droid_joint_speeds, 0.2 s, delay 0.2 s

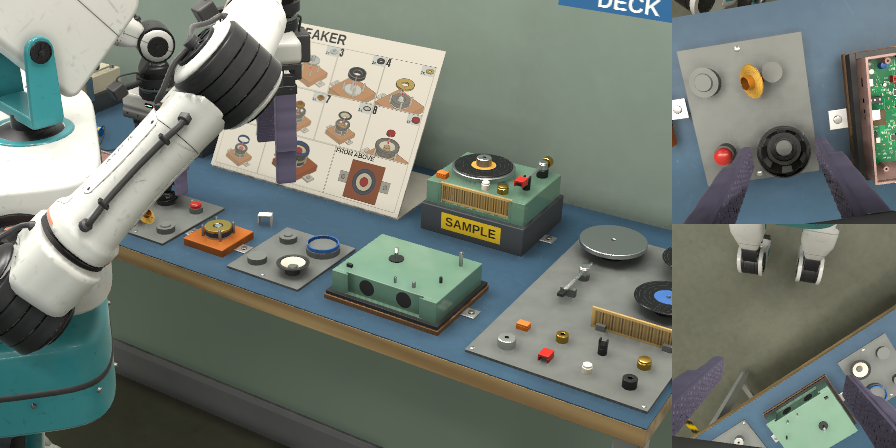R joints 134 2 -96 75 -46 97 -106, 369 50 1120, 0 0 -100, 0 100 0, 128. L joints 28 122 -52 110 112 -64 36, 258 559 864, 0 0 -100, -67 74 0, 66. Torso joints 287. Camera 135 -1271 1684, 21 87 -45, 97 -23 0

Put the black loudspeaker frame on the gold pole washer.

[0.00, 0.00, 0.00, 0.00, 0.00, 0.00, 0.00, 0.00, 0.00, -0.01, 0.00, 0.00, 0.00, 0.00, 0.00, 0.58, 0.000]
